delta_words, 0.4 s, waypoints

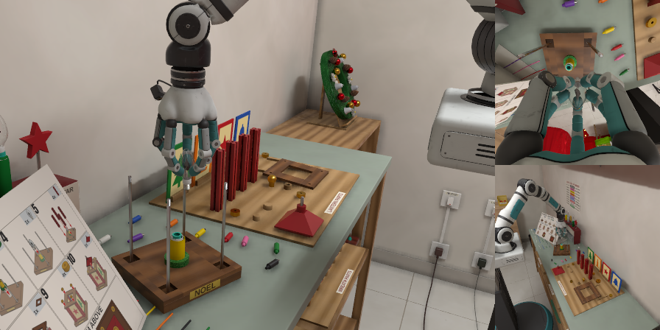R -93 305 824, 1 100 1, 98 0 -20, 26, tips 0 -21 146, 20 -6 146, 12 17 145, -12 17 146, -20 -7 146. Base. Camera 526, 2 34 94, 100 -6 0

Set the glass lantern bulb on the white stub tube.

R left 14 down 71 near 23 tipnear 1 ccw 6 close 15t500507496i490505495m494491495r507491494l510503495 B500500500
